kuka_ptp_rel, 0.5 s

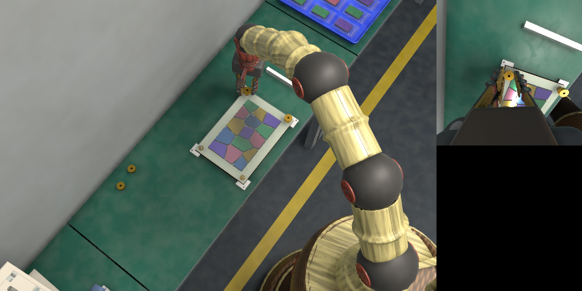R joints 42 39 28 69 0 44 40, 537 -457 52, 0 1 -100, -99 -13 0, 24. Torso joints 252. Base. Camera 261 308 1520, 18 -34 -92, -92 -40 -3

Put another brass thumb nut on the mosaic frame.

PTP_REL {A1 0.10, A2 -0.30, A3 0.22, A4 0.25, A5 0.44, A6 -0.38, A7 58.00}
GRIP(20.1)
